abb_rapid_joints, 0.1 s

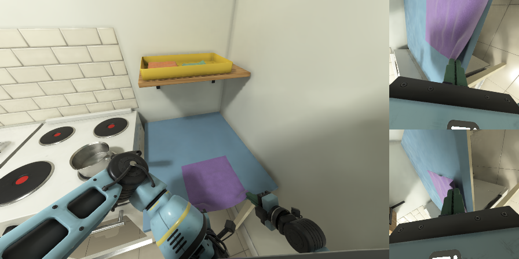R joints -11 17 2 130 29 -49 79, 379 -251 831, 76 28 -59, -57 -14 -81, 2. L joints 88 -10 -127 109 30 -109 56, 327 -21 831, 76 15 -63, -61 -14 -78, 2. Torso joints 477. Base. Head -3 40. Camera 149 -4 1407, 76 -4 -64, -5 -100 0
T_ROB_R: MoveAbsJ [-10.5,16.5,2.4,129.6,28.6,-48.5,78.6], vmax, fine, tool0;
T_ROB_R: g_MoveTo 1.7;
T_ROB_L: MoveAbsJ [88.0,-10.2,-127.1,109.4,29.6,-109.2,55.6], vmax, fine, tool0;
T_ROB_L: g_MoveTo 1.7;
Set_torso [476.9];
Set_base [0.0,0.0,0.0];
Set_head [-2.8,40.1];

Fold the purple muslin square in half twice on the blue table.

T_ROB_R: MoveAbsJ [-8.1,16.3,2.4,131.4,27.4,-53.7,80.5], vmax, fine, tool0;
T_ROB_R: g_MoveTo 2.5;
T_ROB_L: MoveAbsJ [90.7,-8.4,-124.5,111.5,32.7,-107.2,54.2], vmax, fine, tool0;
T_ROB_L: g_MoveTo 1.8;
